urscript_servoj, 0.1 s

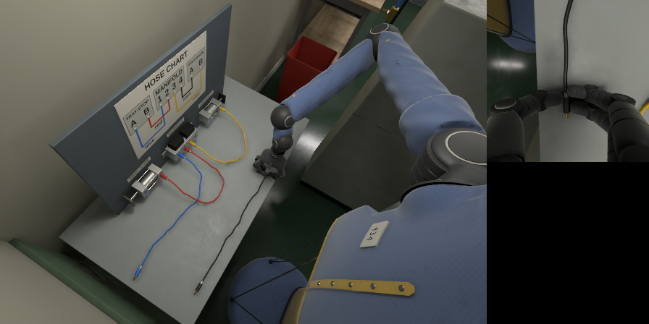R joints 70 69 -110 129 -62 -29 144, 420 -374 2, 0 1 -100, 100 0 0, 9, tips 0 -20 158, 15 8 160, -15 15 160. Torso joints 879. Base. Camera 383 207 1011, 13 -49 -86, -86 -49 15
servoj([1.2137, 1.1989, -1.9132, 2.2564, -1.0825, -0.5119, 2.5179])
rq_move(240)
set_thumb([0.000, -0.020, 0.158])
set_index([0.015, 0.008, 0.160])
set_middle([-0.015, 0.015, 0.160])
set_torso([0.879])
set_base([0.000, 0.000, 0.0000])

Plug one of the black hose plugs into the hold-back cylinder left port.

servoj([1.2123, 1.1977, -1.9142, 2.2549, -1.0823, -0.5127, 2.5167])
rq_move(255)
set_thumb([0.000, -0.006, 0.151])
set_index([0.015, -0.001, 0.155])
set_middle([-0.015, 0.005, 0.155])
set_base([0.000, 0.000, 0.0001])
